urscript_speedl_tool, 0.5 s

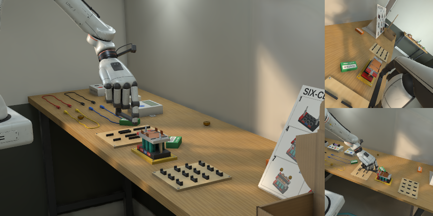R -137 453 1764, 0 100 1, 46 1 -89, 80, tips 21 -2 177, 22 134 179, 9 64 89, -14 60 80, -31 59 73. Camera 567, -1 24 97, 100 3 0

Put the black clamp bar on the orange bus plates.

speedl(in_tool([0.028, 0.201, -0.001, 0.00, 0.00, -0.01]), a=5)
rq_move(133)
set_thumb([0.000, 0.000, 0.000])
set_index([0.000, 0.000, 0.000])
set_middle([0.000, 0.000, 0.000])
set_ring([0.000, 0.000, 0.000])
set_little([0.000, 0.000, 0.000])
